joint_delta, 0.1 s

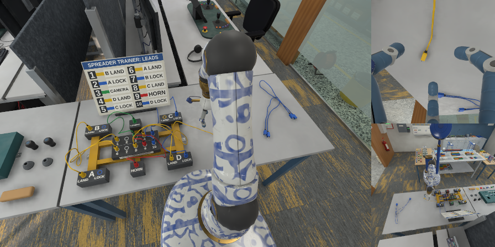R joints 1 32 -10 108 -3 46 43, 474 -99 928, -11 -12 -99, 64 -77 2, 80, tips 0 -54 147, 37 22 147, -40 23 147. Torso joints 571. Base. Camera 11 134 1585, 56 -13 -81, -23 -97 0

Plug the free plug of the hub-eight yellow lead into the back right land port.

R494508507488464525451480t500509500i490494500m511494500 B500500500
